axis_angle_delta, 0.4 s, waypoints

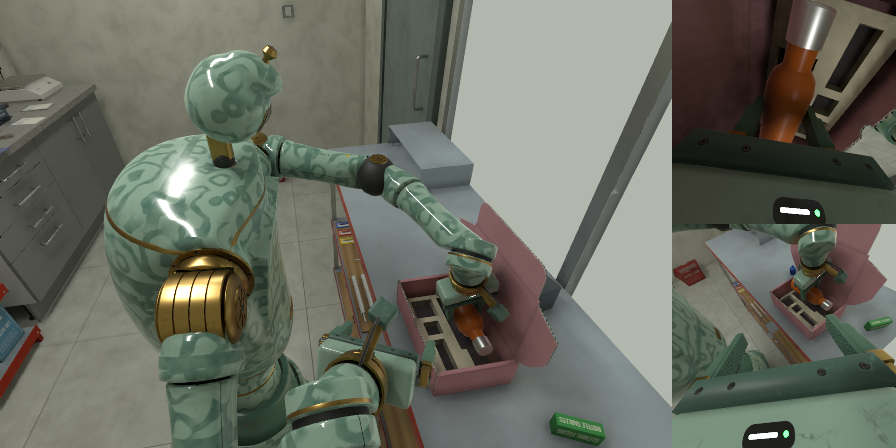R 324 -268 281, 40 76 -52, 90 -42 8, 110. L 539 -68 82, 17 20 -97, -98 -10 -19, 53. Base. Camera 248 -584 722, 3 81 -59, 100 -6 -4

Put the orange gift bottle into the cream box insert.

right position: 0.0 0.0 0.0
left position: 0.6 0.2 -2.2; rotation: 0.28 -0.58 -0.76 0.8; gripper: 4.3
base: 0.0 0.0 0.0
